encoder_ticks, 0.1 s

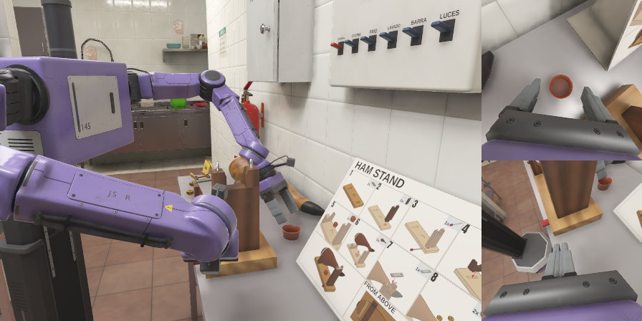R joints 78 59 78 87 117 73 -116, 488 -201 122, -15 72 -67, 98 20 0, 3. L joints 95 33 51 90 50 35 53, 617 143 72, 51 -19 -84, -34 -94 0, 80. Torso joints 824. Base. Camera 652 -751 469, -19 95 -25, 98 19 -1
2932,2718,2933,3037,3383,2877,723,3,3126,2424,2629,3071,2612,2448,2649,80,824,0,0,2048

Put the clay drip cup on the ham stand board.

2932,2718,2933,3037,3383,2877,723,6,3074,2394,2635,3010,2596,2419,2665,80,824,0,0,2048
